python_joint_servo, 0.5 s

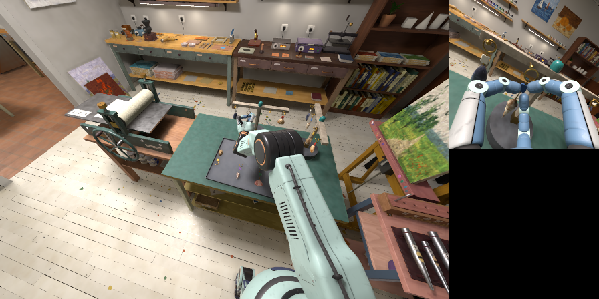R joints -26 66 75 29 -61 73, 777 268 205, 100 2 3, 2 -100 0, 13, tips 0 -14 132, 13 8 133, -13 7 133. Torso joints 320. Base. Camera 43 229 767, 62 16 -77, 24 -97 0
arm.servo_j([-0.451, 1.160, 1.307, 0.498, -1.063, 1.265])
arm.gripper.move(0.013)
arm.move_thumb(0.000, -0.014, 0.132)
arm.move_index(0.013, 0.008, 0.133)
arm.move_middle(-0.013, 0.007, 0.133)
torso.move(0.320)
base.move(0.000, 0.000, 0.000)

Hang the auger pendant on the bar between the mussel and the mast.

arm.servo_j([-0.437, 1.190, 1.207, 0.503, -0.998, 1.232])
arm.gripper.move(0.000)
arm.move_thumb(0.000, -0.007, 0.126)
arm.move_index(0.002, 0.002, 0.125)
arm.move_middle(-0.002, 0.001, 0.125)
